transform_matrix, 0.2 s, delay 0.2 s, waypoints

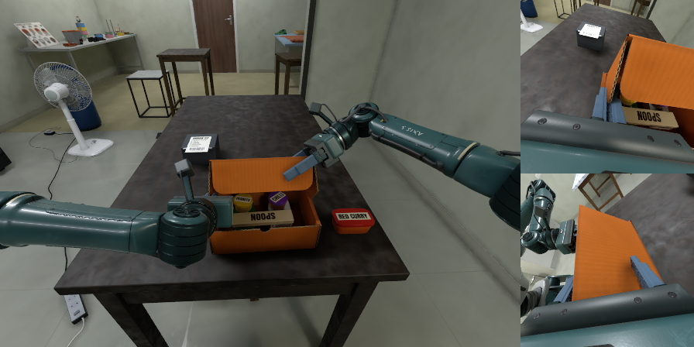R 548 -90 164, -22 85 -49, 91 -1 -42, 81. L 507 83 125, 88 -1 -47, -3 -100 -2, 5. Base. Head -3 36. Camera 116 -5 469, 81 -4 -58, -6 -100 0
right matrix: 0.359 0.908 -0.215 0.548 0.533 -0.010 0.846 -0.090 0.766 -0.419 -0.488 0.164; gripper: 0.081
left matrix: 0.466 -0.028 0.884 0.507 -0.034 -0.999 -0.014 0.083 0.884 -0.023 -0.467 0.125; gripper: 0.005
base: 0.000 0.000 0.000
head: -0.055 0.622

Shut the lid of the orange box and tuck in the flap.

right matrix: 0.352 0.904 -0.242 0.550 0.549 0.010 0.836 -0.094 0.758 -0.427 -0.492 0.161; gripper: 0.080
left matrix: 0.464 -0.010 0.886 0.509 -0.020 -1.000 -0.001 0.080 0.885 -0.017 -0.464 0.125; gripper: 0.014
base: 0.001 0.000 0.000
head: -0.055 0.625
